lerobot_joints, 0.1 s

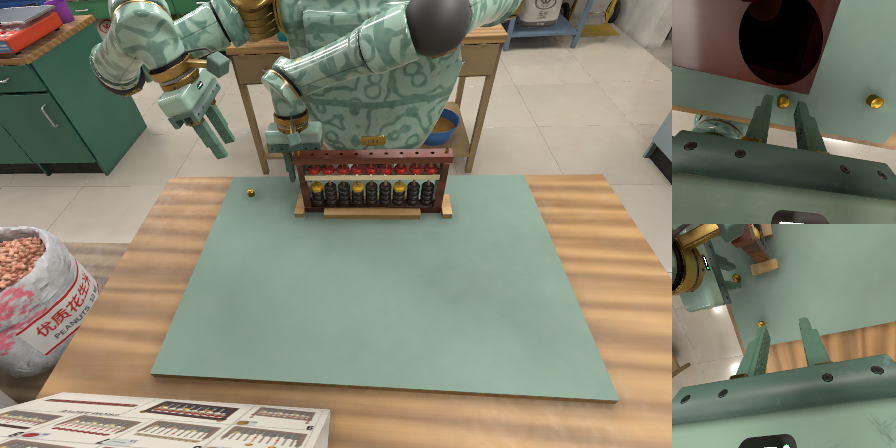R joints 64 63 -36 126 150 -134 19, 373 -265 207, -1 25 -97, 100 0 -1, 36. L joints 107 -24 -111 94 116 -79 138, 273 -162 50, 8 0 -100, 0 -100 0, 27. Torso joints 339. Base. Camera 902 6 563, -68 -11 -73, -8 99 -8
{"right_j1.pos": 64.0, "right_j2.pos": 63.0, "right_j3.pos": -35.9, "right_j4.pos": 125.5, "right_j5.pos": 150.1, "right_j6.pos": -133.7, "right_j7.pos": 19.1, "right_grip.pos": 33, "left_j1.pos": 107.2, "left_j2.pos": -23.9, "left_j3.pos": -110.9, "left_j4.pos": 93.6, "left_j5.pos": 116.3, "left_j6.pos": -78.6, "left_j7.pos": 137.8, "left_grip.pos": 25, "t1.pos": 338.9, "forward.pos": 0.0, "left.pos": 0.0, "turn_left.pos": 0.0}

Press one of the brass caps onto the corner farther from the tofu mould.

{"right_j1.pos": 64.0, "right_j2.pos": 63.1, "right_j3.pos": -35.9, "right_j4.pos": 125.6, "right_j5.pos": 150.2, "right_j6.pos": -133.6, "right_j7.pos": 19.1, "right_grip.pos": 33, "left_j1.pos": 104.0, "left_j2.pos": -23.9, "left_j3.pos": -111.8, "left_j4.pos": 93.0, "left_j5.pos": 113.5, "left_j6.pos": -79.2, "left_j7.pos": 138.6, "left_grip.pos": 25, "t1.pos": 338.3, "forward.pos": 0.1, "left.pos": -0.1, "turn_left.pos": 0.0}
